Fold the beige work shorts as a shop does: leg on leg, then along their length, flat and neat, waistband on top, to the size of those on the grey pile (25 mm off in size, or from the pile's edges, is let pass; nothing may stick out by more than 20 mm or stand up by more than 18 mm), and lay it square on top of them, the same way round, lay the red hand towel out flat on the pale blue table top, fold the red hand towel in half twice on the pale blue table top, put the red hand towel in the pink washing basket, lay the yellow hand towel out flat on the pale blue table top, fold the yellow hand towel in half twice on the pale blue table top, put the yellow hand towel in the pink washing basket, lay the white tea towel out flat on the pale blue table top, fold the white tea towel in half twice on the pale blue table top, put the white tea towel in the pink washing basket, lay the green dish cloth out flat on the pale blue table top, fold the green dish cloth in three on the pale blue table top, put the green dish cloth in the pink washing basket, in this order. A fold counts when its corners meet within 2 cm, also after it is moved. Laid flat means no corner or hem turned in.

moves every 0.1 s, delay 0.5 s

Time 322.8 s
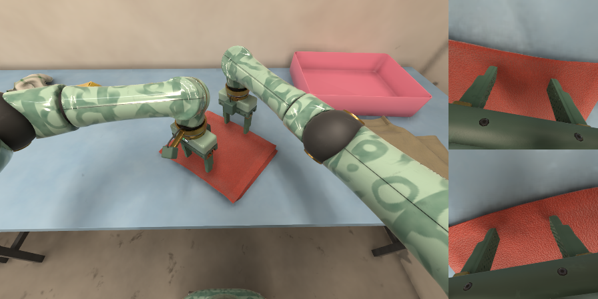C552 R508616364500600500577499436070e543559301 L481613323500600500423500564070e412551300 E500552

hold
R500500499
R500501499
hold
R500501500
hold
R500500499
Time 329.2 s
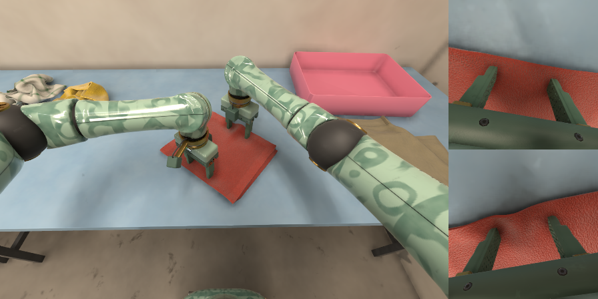C552 R510619363500600500577500436067e548564301 L482620323500600500423500564070e413555300 E500552

hold
hold
L500504500
hold
L500503500
hold
R500504499
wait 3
R500504499500500501500
hold
R500504500500500501500 L500504499500500499500
hold
R500505499 L500503500
hold
R500504500 L500504500
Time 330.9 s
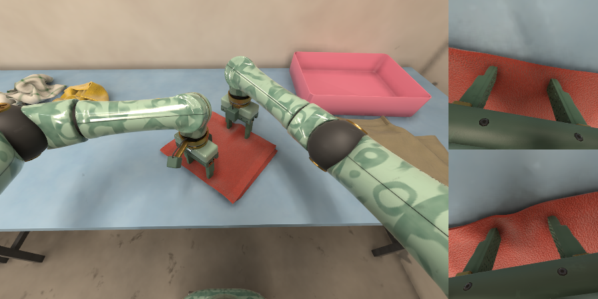C552 R510619363499600501577502436067e549565301 L482620323500600500423500564070e414555300 E500552

hold
hold
hold
hold
R500505499500500500503
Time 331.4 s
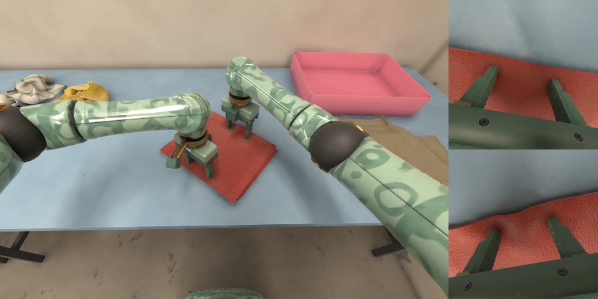C552 R510619363499600501577502436066e549565301 L482620323501600500423500564070e413555300 E500552

hold
R500504500500500500497 L500503499499500500495
hold
L500504500
R501505499
R501505499499500500496 L500504500500500500495
hold
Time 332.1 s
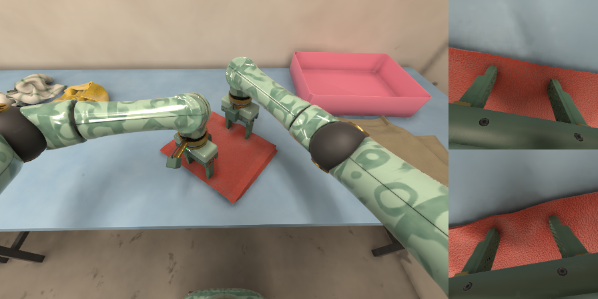C552 R510619363499600502577502436068e549565301 L482620323501600500423501564066e413555300 E500552

hold
L500503500
R500505500500500500495 L500503500500500500495
L500504500
R501505499
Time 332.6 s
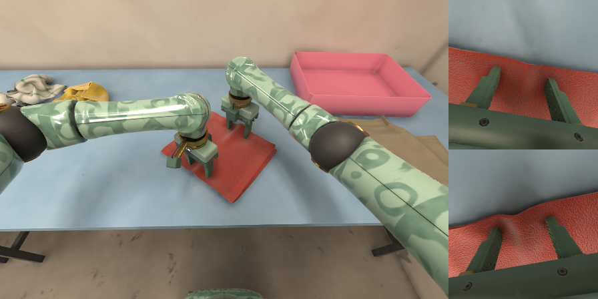C552 R510619363498600502577502436061e549565301 L482620323501600500423500564061e413555300 E500552

L499504500499500500500
R501505499499500500495 L499504500499500500496
hold
hold
L500503500
R501505500500500500495 L500504500500500500495
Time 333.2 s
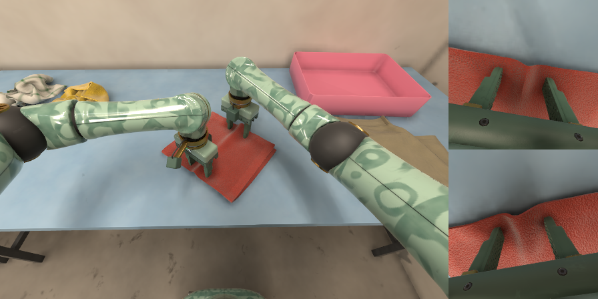C552 R510619363498600502577503436057e549565301 L482620323501600500423500564057e413555300 E500552

hold
R501504499
hold
R501505499499500500496 L500503499500500500495
hold
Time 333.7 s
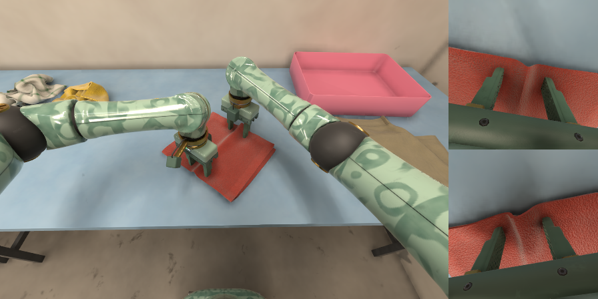C552 R510619363498600502577502437048e549565301 L482620323501600500423501564049e413555300 E500552

hold
L499504500
R501505500500500500495 L499504500499500500495
hold
hold
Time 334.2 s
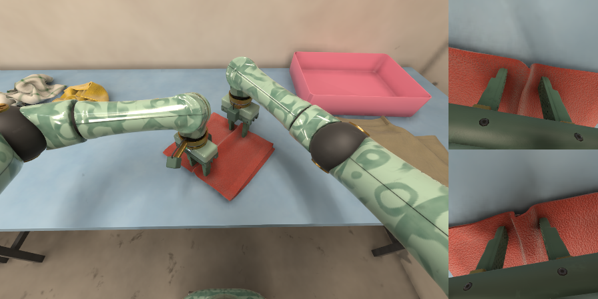C552 R510619363498600502577503437044e549565301 L482620323501600500423500564044e413555300 E500552

hold
R501505499499500500495 L500504499500500500495
hold
hold
hold
R500504500500501499494 L500504500499500501495
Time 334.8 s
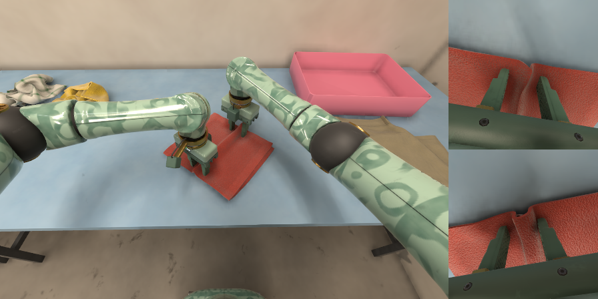C552 R510619363498600502577503437040e549565301 L482620323501600500423501564040e413555300 E500552

hold
R501505500500500500495 L499504500499500500494
hold
L499504500500500500500
hold
R501505499499500500494 L499504499500500500494
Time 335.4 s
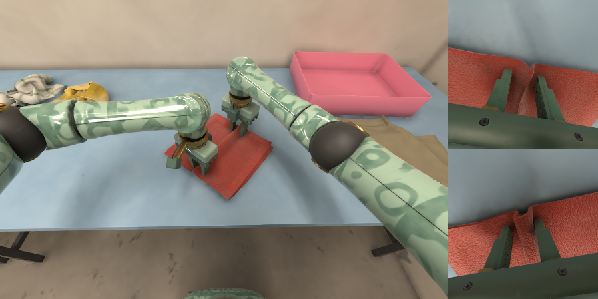C552 R510619363498600502577502436030e549565301 L482620323501600500423500564032e413555300 E500552

hold
R501505500500500500494 L500504500499500500494
hold
R500504500500500500492 L499504500500500500494
R500505500
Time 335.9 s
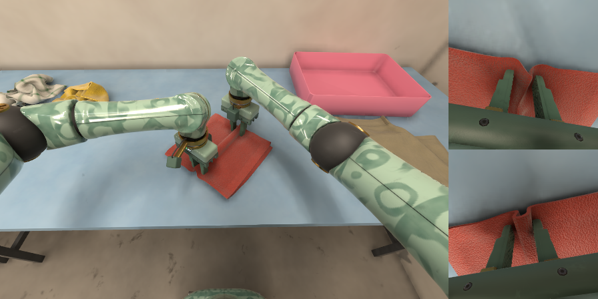C552 R510619363498600502577503437023e549565301 L482620323501600500423500564023e413555300 E500552

R500505500499500500491 L499504499499500500494
hold
L500504500499500501494
hold
R500504500500501500492 L499504500500500500495
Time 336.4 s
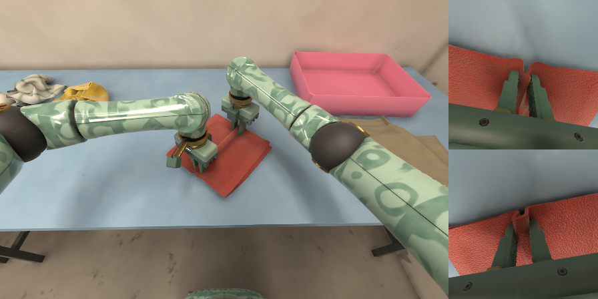C552 R510619363498600502577503437017e549565301 L482620323501600500423501564015e413555300 E500552

L499504499500500500495
R500505500 L499504499499500500495
hold
hold
hold
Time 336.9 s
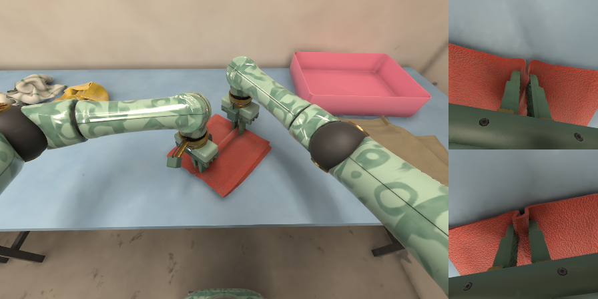C552 R510619363498600501577502437016e549565301 L482620323500600500423500564011e413555300 E500552

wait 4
R501498500 L499498500
R502490499499500499500 L498489501
R503480499 L497478502
R503471498499500499500 L497469501
R503466497499501499500 L498465500500501501500
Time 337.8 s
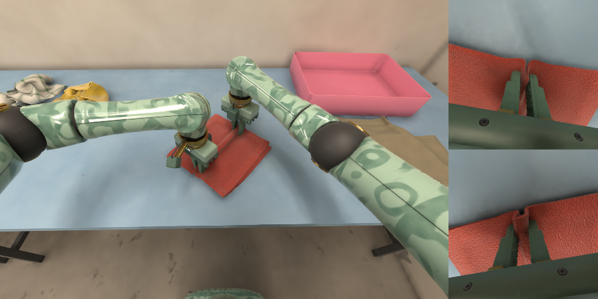C552 R510619363498600502577503436015e549565301 L482620323501600500423501564011e413555300 E500552

R503466496 L498465500500502501500
R504463495500503499500 L497463499500503500500
R504461493500505499500 L497461498500504500500
R503462492500506499500 L497463496499505500500
R503468490500506499500 L496469495499506500500
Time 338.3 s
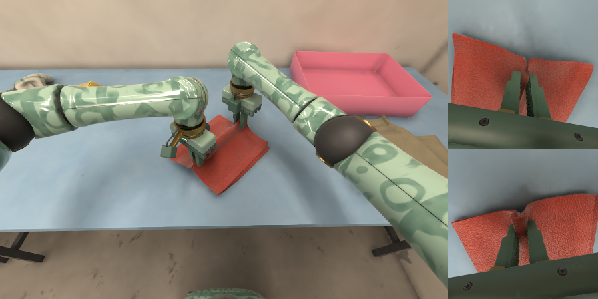C552 R511607362499600500577501436013e551561302 L480608324500600500423500564010e412547300 E500552

R503478487499507499500 L495479495499508500500
R503488484498509499500e516486503 L494488493497510499500
R502493478496511498500e519484502 L493494490496512498500
R502495472495513498500 L491496487496513498500
R501496466495514497500 L489497484495513498500
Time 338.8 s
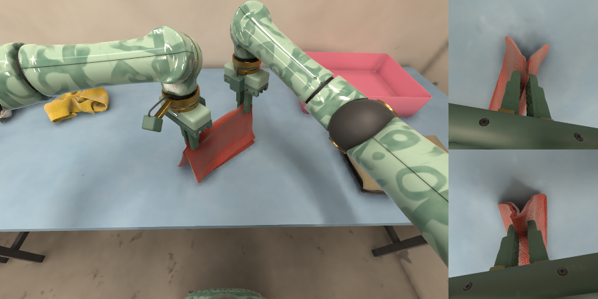C552 R512588358500600500572500430013e556554304 L479590323500600500428500570010e409534300 E500552

R502497462495514497500 L488497483495513497500
R502497460495514497500 L488497481495514497500
R501498458495514498500 L488497480495514498500
R501499458495514498500 L490499481495513498500
R502499459494513497500 L492499481495513498500
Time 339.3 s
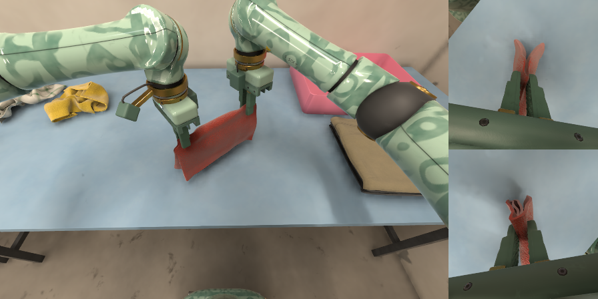C552 R513585347503600495558494419013e564549305 L475586318503600495443506582010e405534298 E500552

R501499459494512497500e511492498 L493499480495512498500e492507496
R500499458493511498500 L494499479494511499500
R499500456493511499500 L494501477494511499500
R499500454493511499500 L495500476494511499500
R498500455493511499500 L496500477493511499500
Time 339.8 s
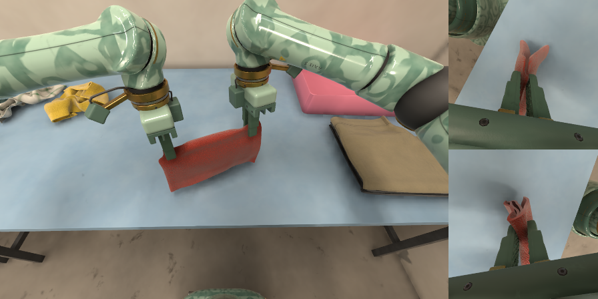C552 R514583324505599485534484407013e576541304 L469585308505599484466517593010e397536294 E500552

R498500459493511499500 L496501479493511499500
R499501468493510499500e505504498 L497502483493510499500
R499503477492510499500 L498502488493510499500
R499507490489507499500 L499506497490507500500
R500512503486504499500 L499511507486504500500
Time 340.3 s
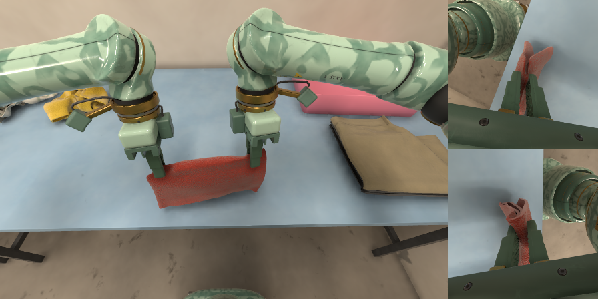C552 R513583301504596473515473405013e582538303 L466584296504596473486528595010e394538292 E500552

R500518516483501500500 L499517518484501500500
R500522524484500500500 L499522524485500499500
R500522526490500500500 L499522526490500500500
R500520526496500500500 L499520527495500500500
R501519527 L499519527
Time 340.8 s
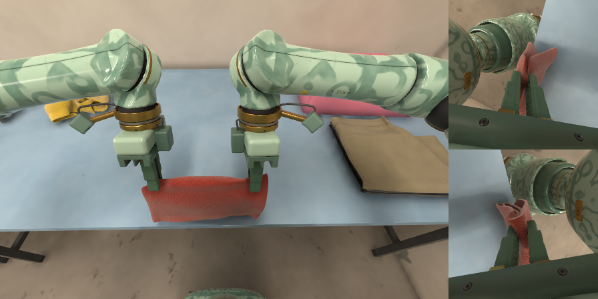C552 R513586293501590457501457410013e583542302 L465588292500590456499544590009e396541293 E500552

R501519528 L499519527501500500500
R500518528502500499500 L499518529503500501500
R500518528503500499500 L499518529503500501500
R500517529503500500500 L499518529503500501500e519513505
R501517530503499500500 L499517530503500500500
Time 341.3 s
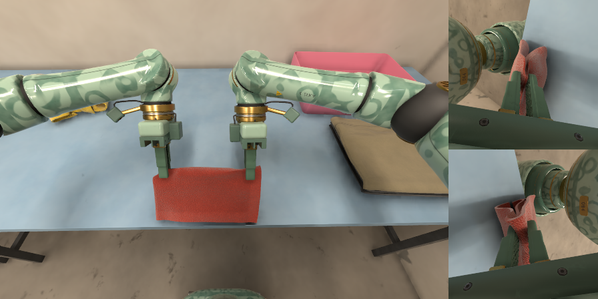C552 R513596305500582442501442419013e577548303 L465597305501581442500558581009e403546297 E500552

R500517530503499500500 L499517530503500500500
R500517530503500499500e470511498 L499517530
R500516529503500499500e465510497 L499517529503500501500
R501516528503500500500 L499516529504500501500
R501513524504499500500 L499512524504500501500
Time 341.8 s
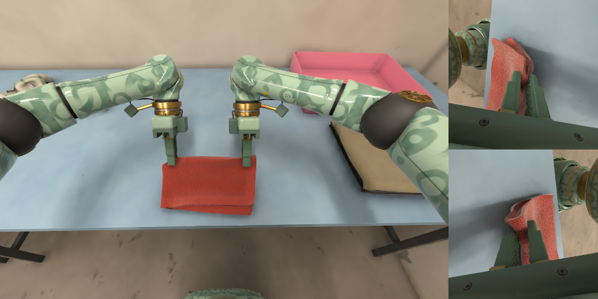C552 R512607322500583444501444417013e565553304 L465608322501583444500556583009e414553300 E500552

R501509517504499499500 L499509517504500501500
R500504509 L499504510
hold
L499500501
hold
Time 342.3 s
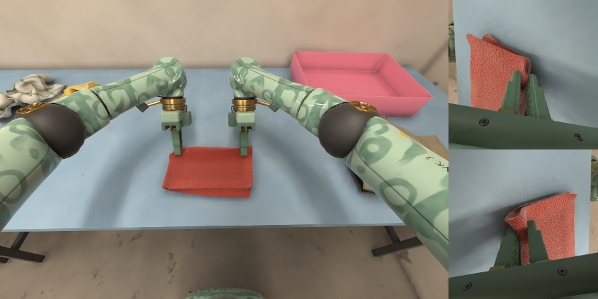C552 R512615336499585447501447415013e550557303 L465616335501585447499553585009e427557302 E500552

hold
R501499502504500500508 L499499501505501501510
R501498504508500500510 L499497503509501501514
R501497503510500500500 L499497504510500500500
R500496503510500501512 L500497503510500500512
R500497503509501501500 L500497503510500500500
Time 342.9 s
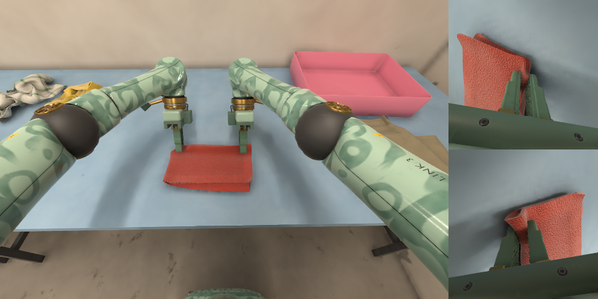C552 R512617339501586450501450414013e539556301 L465618339501586449499551586010e432558303 E500552

R500498504509501501512 L500498504509500500512
R500499504508500500500 L500498505508500500500
R499499505508499500512 L500499505508500500512
R499499506507500500500 L500499505508500500500
R500498506507500500512 L499499505507500500512
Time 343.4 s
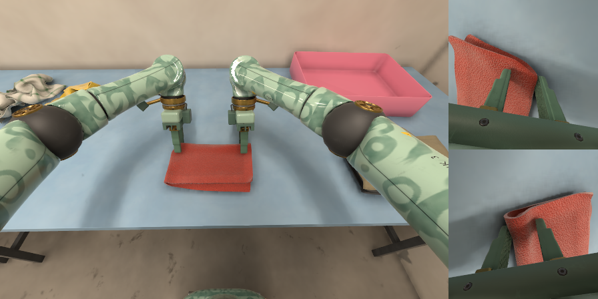C552 R513615341501592461501461408035e554557303 L464617340500592461500539592036e424558302 E500552

R500498505508500500500 L500498505507500500500
R500497504508500501506 L500497504508500500506
R501492501508500501500 L499492501509500500500
R503484498509500500503 L498484498509500500503
R505469493511500500500 L495469493510500501500
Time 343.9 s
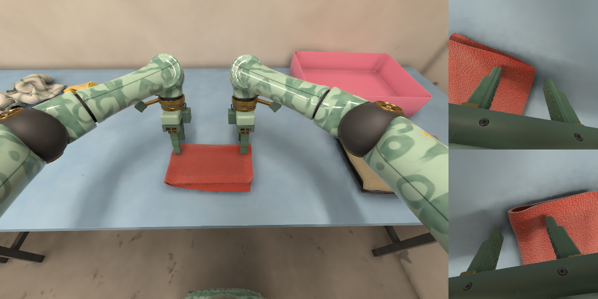C552 R512615344501597476500476403071e561557303 L464616343500597477500523597071e418558300 E500552

R507460490511500500500 L493459489510500501500
R505470492 L495470491506500500500
R502488496
L500500500
R500500500500500500500 L500500500500500500500
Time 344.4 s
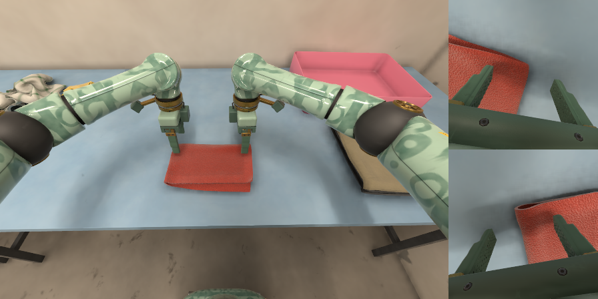C552 R513610344500600492501492400080e571554303 L464611344500600493500507600080e409555298 E500552

R500499499
hold
R501500499
R504503494500500503500
R508505488500500507506
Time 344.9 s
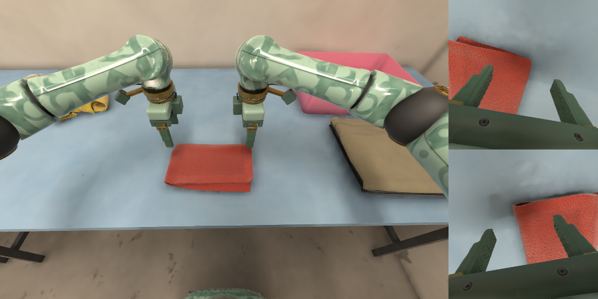C552 R515600342500600500501500400080e576550303 L462602342500600500500500600080e405551296 E500552

R513508480500500511500
R517511475499500514510
R518513472499500515500
R518513472499500516504
R518512472499500516500
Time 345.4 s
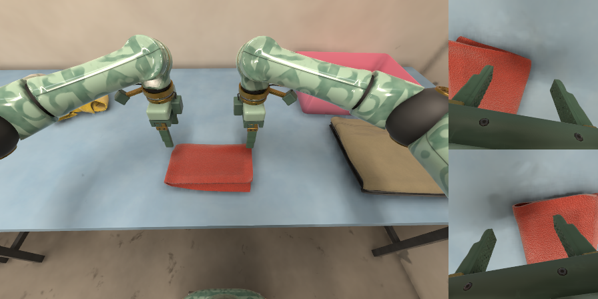C552 R516601340497600500501500400080e581552301 L462602342500600501500499600080e405551296 E500552

R519512472499500516504
R519512472500500516500
R518511473500500515500
R514509477499500512500
R510506484499500509500
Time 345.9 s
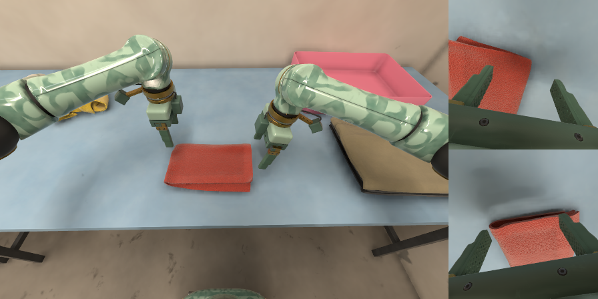C552 R525607327471596500500500400094e603563287 L462602342500600501500499600080e405551297 E500552

R505503491
R502501497
hold
hold
hold
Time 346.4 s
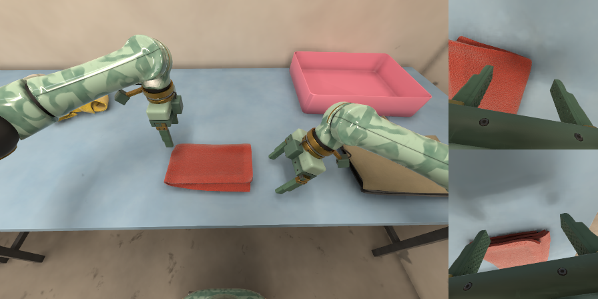C552 R534613315448585500500500400098e619568268 L462602342500600501500499600080e405551297 E500552

R499498497499503499500 L503499501500503500500
R498496494497506498497 L507499503500507500497
R497495491496510496500 L511500504500511500500
R497494489495512494500 L513500505500513500500
R496494488495514493500 L514500506500515500500
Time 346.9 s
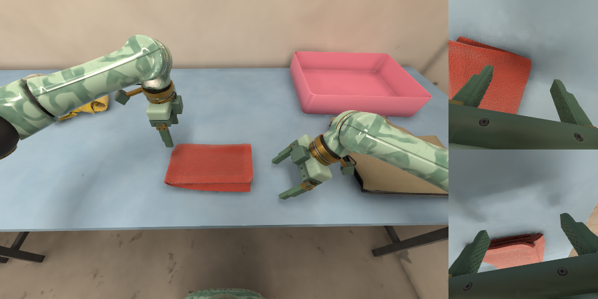C552 R535613313446584500500500400098e620568266 L462602342500600501500499600080e405551297 E500552

R494494488495514493495 L514500506500515500500
R493495489494514493500 L514500506500515500500
R494495490494514493497 L514500506500515500496
R494496490494514493500 L515500505500515500500
R493496490495514494497 L515500504500515499500
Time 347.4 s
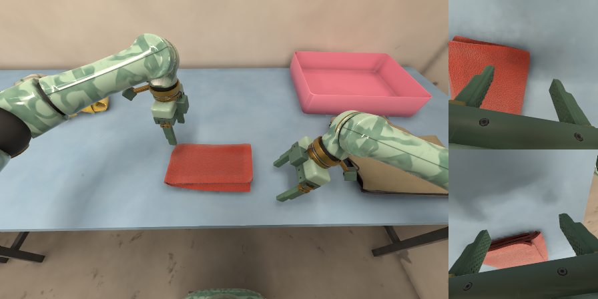C552 R534611309452588502484494401095e620566268 L467602344500600500517500599077e411552299 E500552

R492497492495514494500 L514500504500515499500
R491497493494514493497 L514500504500515500497
R491498493494514493500 L514500503500515500500
R491498494494514493500 L514500503501515500500
R491499496495514494500 L514501502501515500500
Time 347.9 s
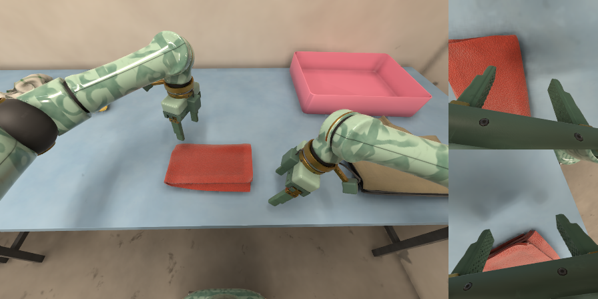C552 R530609304464593503458487410084e616564275 L475602347499600500544500590073e419554301 E500552

R490500498496515495496 L515501501500515500500
R488500498498516496500 L516501501500515500500
R487500498498516496500 L516501502500516500500
R485501498498516496500 L517502501500516499500
R484501499499516496500 L518504501500516499500
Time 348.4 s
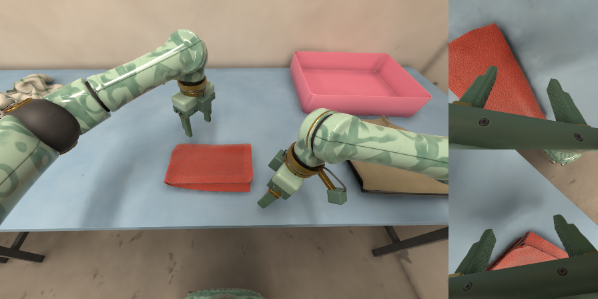C552 R526608300477597500435485425081e608561284 L482602349500600500567500574070e428555303 E500552

R483501499499516496500 L518505501500516500500
R483502499499516496496 L517505501501516500500
R484503499499515496500 L516505501501516500500
R484503499499515496500 L515507501500515500500
R484504499499516497500 L514508500500515500500
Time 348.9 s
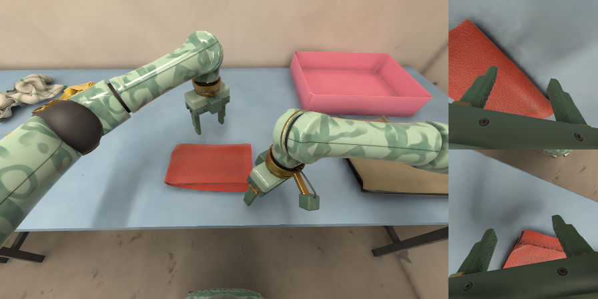C552 R519609299485599501415488448077e597558293 L491603350500600499586500552070e437557303 E500552

R486505498498516497497 L512508500500516499500
R488505498498516496500e480499506 L509509500501516499500
R489506499499515496500 L507511499501515500500
R490510500500509498500 L505518498500510500500
R492515501500504500500 L503523497
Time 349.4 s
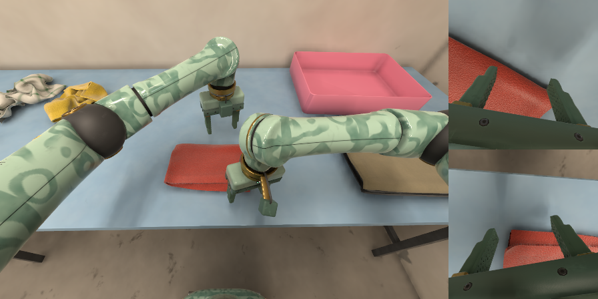C552 R510611299494600502403494475073e584555299 L500607351500600499597501525070e447558302 E500552

R495516502 L501524496
R497512502500500500500 L500519496
R498507501 L500511497
hold
hold
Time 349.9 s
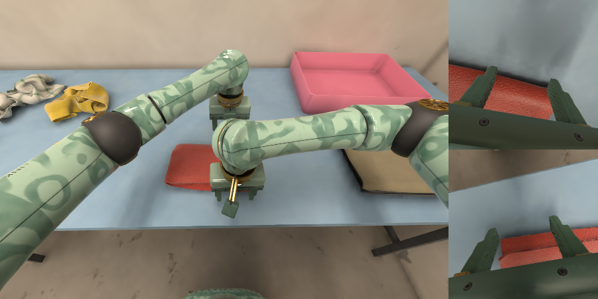C552 R504615299500600500400500498070e576557302 L504615351500600500600500501070e451562301 E500552

R501499499
hold
hold
hold
R500500502
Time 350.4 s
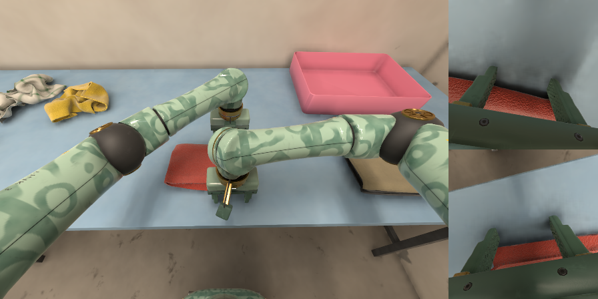C552 R503620300500600500400500499070e575559301 L504621349500600500600500501070e451565299 E500552

R500500503 L500499499
R500500504
R499500503 L500500498
R499500503
R500500504
R500499504
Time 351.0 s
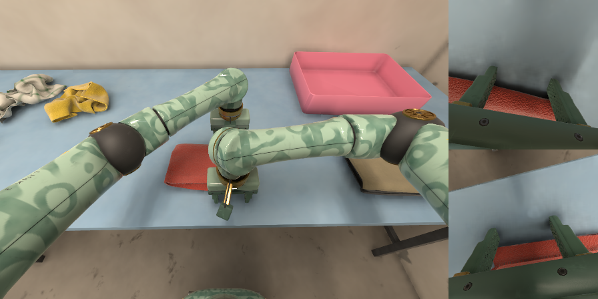C552 R503620300499600500400499499070e575559301 L504621349500600500600500501070e451565299 E500552

R500499503
R500498503
R500498504
R500498504
R500499503
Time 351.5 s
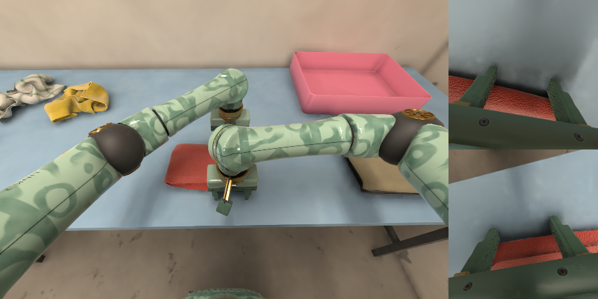C552 R503620303499600500400499499070e575559301 L504621349500600500600500501070e451565299 E500552

R500499503
R500499504500500499500
R500498504
R500498503
R500499503
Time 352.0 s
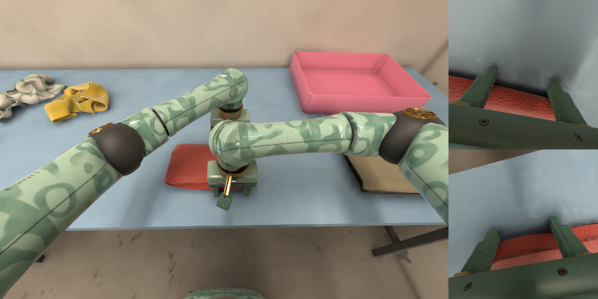C552 R503620305499600500400499499070e575559301 L504621349500600500600500501070e451565299 E500552

R500499503
R500499502
hold
hold
hold
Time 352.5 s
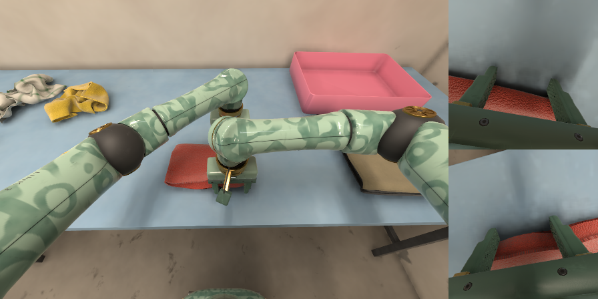C552 R503619307500600500400500499070e574558302 L504621349500600500600500501070e451565299 E500552

hold
R500499495 L500491501
R500499489 L500482502
R500498484 L500473502501501501500
R500498483500501501497 L500469502500500500500
R500497488 L499472501500495499500
R500497494500500500500 L498479499499490499500
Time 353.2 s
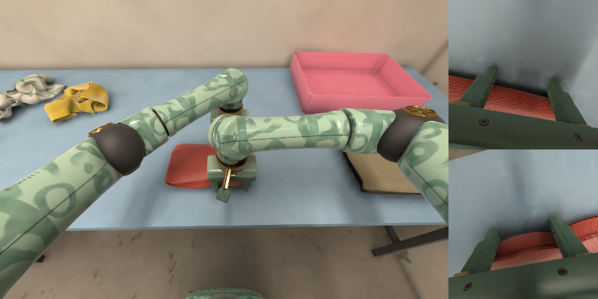C552 R503619307500600500400500499070e574558302 L504621349500600500600500501070e451565300 E500552

R501496498 L495484498499486498500
R501495500e501500500 L492486496499484498500
R502494501 L487488495499483498500
R502494500 L485489494498484498500
R502493500 L482489493498484497500
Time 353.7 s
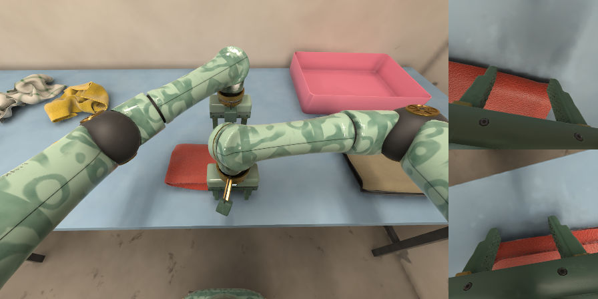C552 R503618301499600500400499500067e575557302 L504608350501600500600499505070e449559302 E500552

R503492501500500500497 L480490492498484497500
R504492501 L477491491498483497500
R504493501 L476492491498483498500
R504493501 L475492491499483498500
R504493502 L475492490499484498500
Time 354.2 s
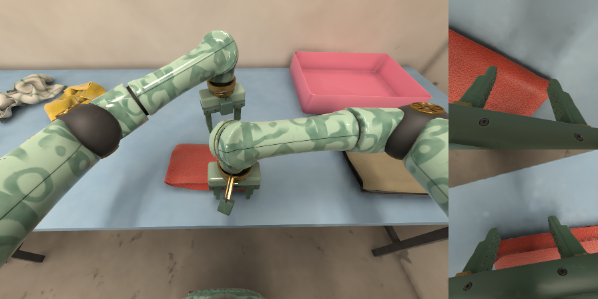C552 R504616301500600500400500499067e576556302 L498601348505600498594496534070e438557303 E500552

R504493502 L474492489498484497500
R504493501500500500497 L474492490498484497500
R505494501 L474492490498484498500
R505494502 L475491489498483498500
R505495502 L477490489498484496500
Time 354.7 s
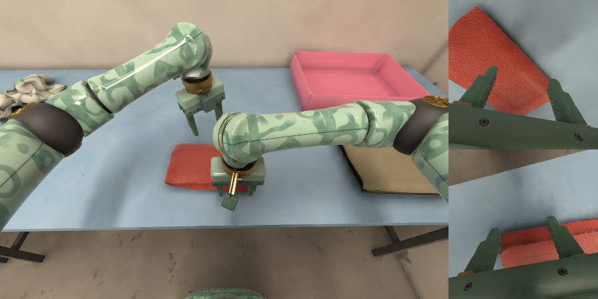C552 R506612302500600500400500499064e578553302 L485597343510599499579492561070e420556301 E500552

R504495502500500500496 L479490490498485495500
R504496503 L480490490498486493500
R505496505 L481488489499487491500
R505497506 L481488489499487489500
R505497506500500499497 L480488488499487489500
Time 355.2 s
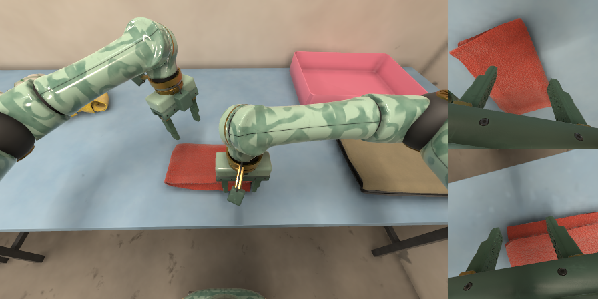C552 R508609303499600500400499500061e581550302 L472593338516599500556491583070e403553296 E500552

R505497507 L480488488499488489500
R506497508 L480488487499488489500
R506497509 L480487486499488489500
R506497510500500500497 L480487486499487489500
R506497511 L480487486499487489500
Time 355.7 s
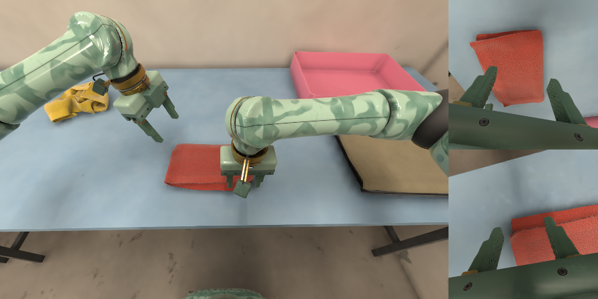C552 R511607305499600500400499500054e583549301 L461587333531595504531486594070e388553285 E500552

R506498511 L480488487499488490500
R505498508 L483490489499491491500
R504499505e503504499 L488492492499493494500
R502499503 L494495495499496497500
hold
